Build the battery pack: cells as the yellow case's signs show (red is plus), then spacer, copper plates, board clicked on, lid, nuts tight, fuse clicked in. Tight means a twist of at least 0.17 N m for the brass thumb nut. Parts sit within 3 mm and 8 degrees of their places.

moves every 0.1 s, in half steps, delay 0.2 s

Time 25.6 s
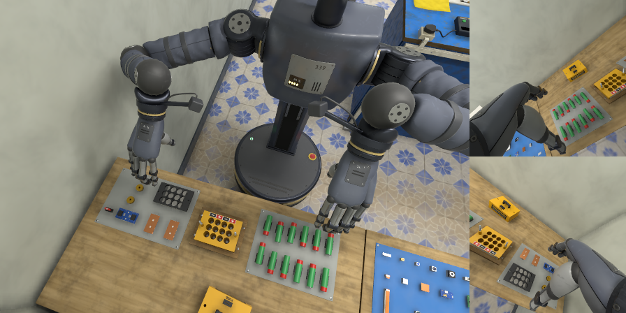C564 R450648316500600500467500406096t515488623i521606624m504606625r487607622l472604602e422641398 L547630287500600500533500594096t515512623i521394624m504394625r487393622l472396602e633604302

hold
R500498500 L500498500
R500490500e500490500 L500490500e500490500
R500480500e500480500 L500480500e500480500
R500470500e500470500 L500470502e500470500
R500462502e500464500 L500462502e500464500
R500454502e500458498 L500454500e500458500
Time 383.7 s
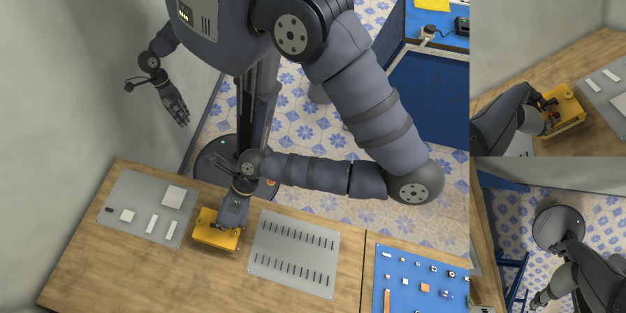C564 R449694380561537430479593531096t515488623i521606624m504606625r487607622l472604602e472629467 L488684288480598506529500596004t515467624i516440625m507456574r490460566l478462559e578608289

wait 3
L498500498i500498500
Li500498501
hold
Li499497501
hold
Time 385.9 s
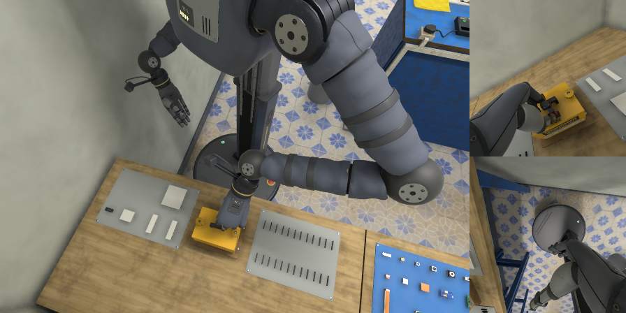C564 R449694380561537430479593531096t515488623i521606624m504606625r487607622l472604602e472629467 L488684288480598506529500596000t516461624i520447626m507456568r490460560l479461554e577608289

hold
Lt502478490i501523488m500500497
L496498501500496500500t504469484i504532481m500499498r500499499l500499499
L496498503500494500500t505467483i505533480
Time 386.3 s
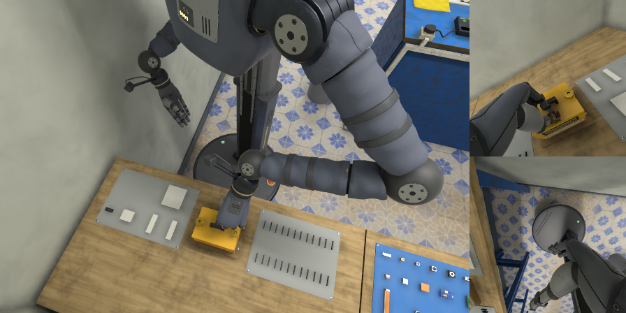C564 R449694380561537430479593531096t515488623i521606624m504606625r487607622l472604602e472629467 L488684288480598506529500596000t516461624i519447626m507456565r490459557l479460552e577608289

Lt505467482r499499499l500499499
L498500502500498500500t506467482r499499499
L500504502
L500506502
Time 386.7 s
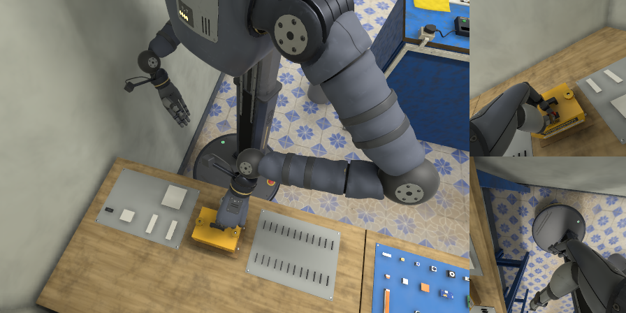C564 R449694380561537430479593531096t515488623i521606624m504606625r487607622l472604602e472629467 L487684289480598505526500597000t515460624i516447625m507455563r490458556l478458551e577609290

L500508500
L500510500
hold
hold
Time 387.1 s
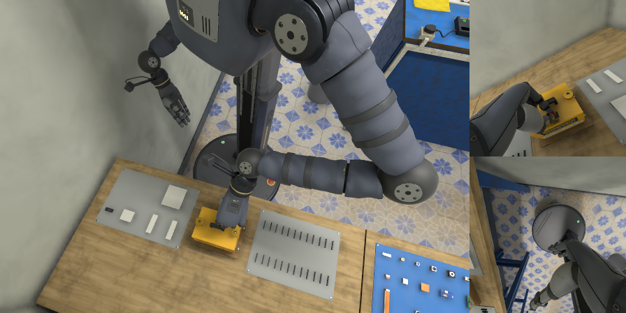C564 R449694380561537430479593531096t515488623i521606624m504606625r487607622l472604602e472628467 L487684289479598505526501597000t515460623i516447625m507455563r490458556l478458551e577609290

L500512502t507466481i508535478r500499500e495502495
L500514502e493504495
L500516500502500498500e496506501
hold
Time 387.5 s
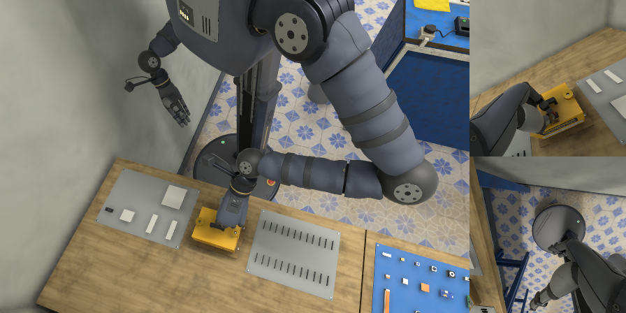C564 R449694380561537430479593531096t515488623i521606624m504606625r487607622l472604602e472629467 L487684289479598505526501597000t515460623i516447625m507455563r490457556l478458551e576609289

L502516502
hold
hold
L502518502t507465481i508536477
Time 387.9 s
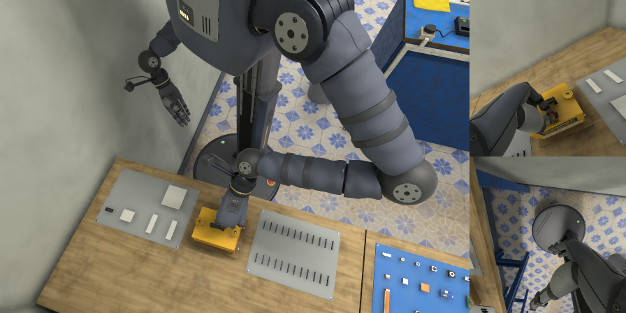C564 R449694380561537430479593531096t515488623i521606624m504606625r487607622l472604602e472629467 L487684289479598505526501597000t515459623i516447625m507455563r490457556l478458551e576609289

L502522502
Lt505465480
hold
hold
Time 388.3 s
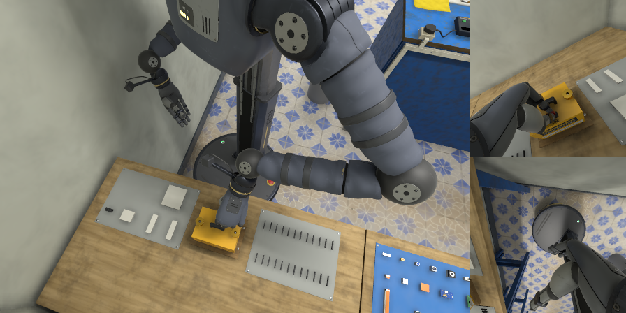C564 R449694380561537430479593531096t515488623i521606624m504606625r487607622l472604602e472629467 L487685289479598505526501597000t515460623i517447625m507455563r490457556l478458551e576610289

L500510500t503481492i504520491
L500504498t501500500i500501500
L500502498t500501500i500499500
L500498498t500502500i500498500
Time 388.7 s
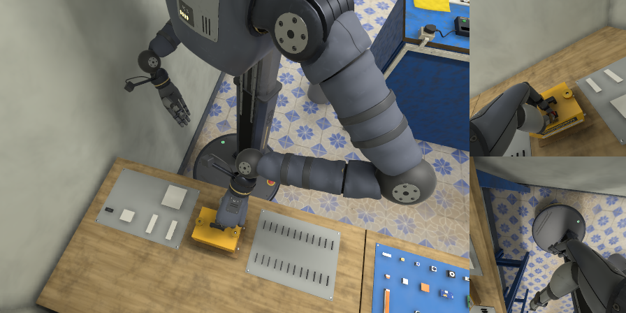C564 R449694380561537430479593531096t515488623i521606624m504606625r487607622l472604602e472629467 L487685289480598505526500597000t514462624i516446626m507455563r490457556l478458551e576610289

L500498500t501502499i500497499
L500496502t501504500i500495500m500500502r500501502l500501501
L501494504t501504500i499495500m500501506r500500504l501503503
L502492502t500502501m500501504r500502505l501502505
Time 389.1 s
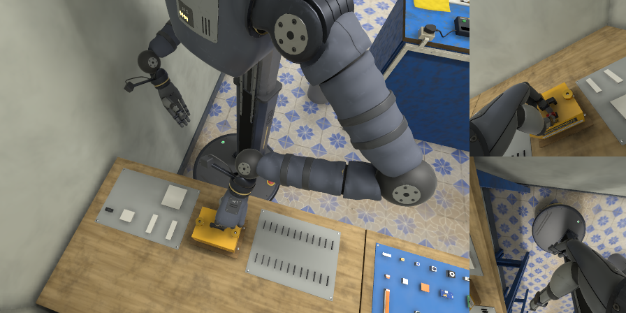C564 R449694380561537430479593531096t515488623i521606624m504606625r487607622l472604602e473629467 L486684289480598506526500597001t515464623i516443625m507455564r490457556l478459551e576610289

L502484502m500502505r500501503
L501478504m500501504r500503504l500500502
L501474506m500501504r500502504l500500502
L502474508
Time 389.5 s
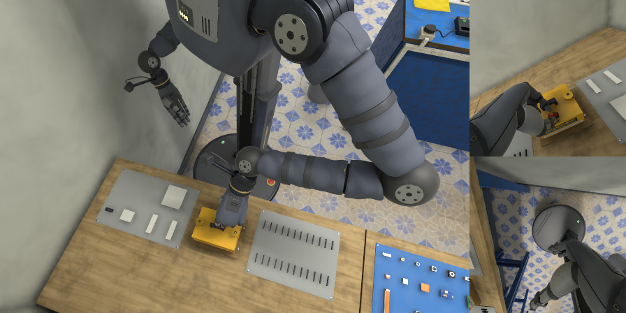C564 R449694380561537430479593531096t515488623i521606624m504606625r487607622l472604602e473629467 L487681289480598506526500597004t515467624i515439625m507457570r490459562l478461556e577608289

L503484506m499500502l501500502
L501494504r500499501
Lm500499501r500499501l500500502
Lm500499501
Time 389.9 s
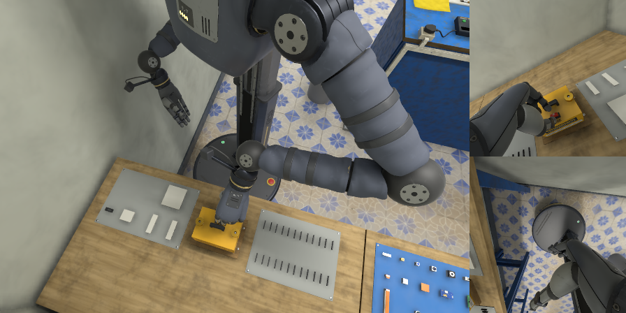C564 R449694380561537430479593531096t515488623i521606624m504606625r487607622l472604602e472629467 L487677291480598506526500597003t515467624i515439625m506457573r490460565l479461558e577607288

L498498500502502500500t500505500i500496500l500500501
L490482510510506500500t500513500i500488500
L479466520521512502500t500520500i499480500
L473460528527518503500t500525500i499476500
L469462530531520502500t500526500i500475500
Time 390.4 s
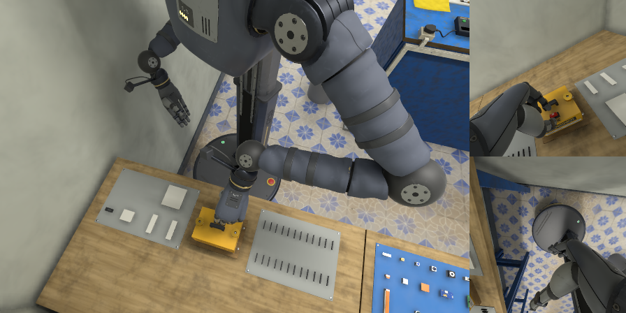C564 R449694380561537430479593531096t515488623i521606624m504606625r487607622l472604602e472629467 L486675292480597511529495596016t515475625i516431625m506456574r490460566l478461559e577605286

L469466530531520502500t500525498i500476498
L469470530531518502500
L469474530531518502500
L468476533531520502500
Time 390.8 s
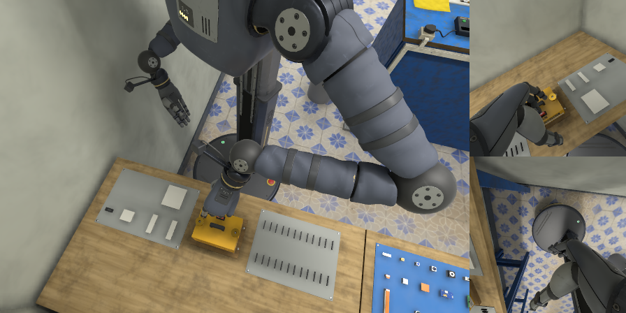C564 R449694380561537430479593531096t515488623i521606624m504606625r487607622l472604602e472629467 L479666300482591537543473586068t515509623i515396624m506456574r490460566l478461559e575601282

L469478530531520502500
L473482528529516503500
L483490518519510503500
hold
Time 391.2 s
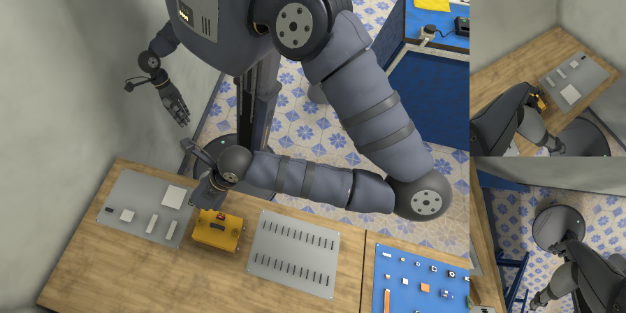C564 R449694380561537430479593531096t515488623i521606624m504606625r487607622l472604602e473629467 L473662307487582556553458573071t515512623i515395624m506456574r490460566l478461559e571601280

hold
hold
hold
L500500500
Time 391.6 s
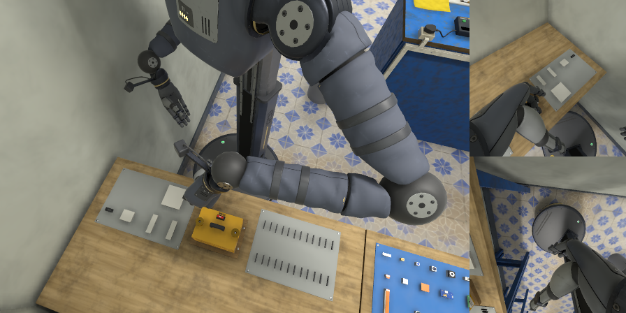C564 R449694380561537430479593531096t515488623i521606624m504606625r487607622l472604602e473629467 L472661308488578561556455569071t515512623i515395624m506456574r490460566l478461559e571601279

hold
hold
hold
hold
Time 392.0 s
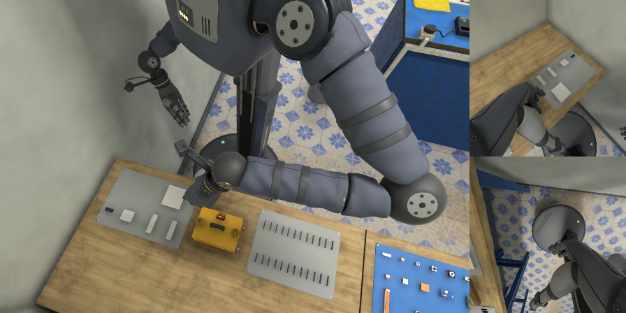C564 R449694380561537430479593531096t515488623i521606624m504606625r487607622l472604602e472629467 L472661308488578561556455569071t515512623i515395624m506456574r490460566l478461559e571601279

hold
hold
hold
hold
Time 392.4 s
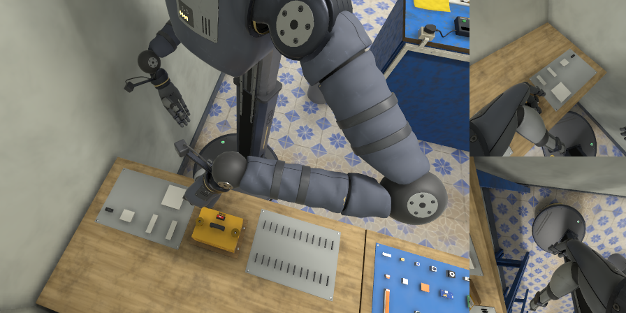C564 R449694380561537430479593531096t515488623i521606624m504606625r487607622l472604602e472629467 L472661308488578561556455569071t515512623i515395624m506456574r490460566l478461559e571601279

done
